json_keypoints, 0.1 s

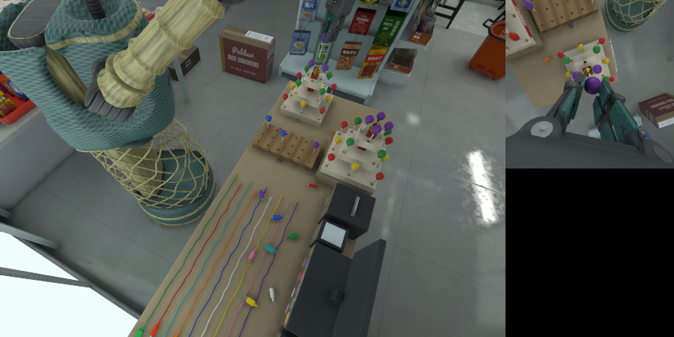R 838 31 1183, -8 -2 -100, -38 92 1, 25. Base. Camera 456 -845 1704, 6 51 -86, 100 -9 2
{"arm": {"points": [847.2, 33.4, 1302.8, 846.2, 10.4, 1182.8, 829.0, 52.3, 1183.5]}, "base": [0.0, 0.0, 0.000]}

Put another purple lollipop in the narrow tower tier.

{"arm": {"points": [856.4, 43.9, 1286.6, 855.9, 23.5, 1166.5, 838.3, 61.6, 1167.4]}, "base": [-0.1, 0.0, 0.000]}
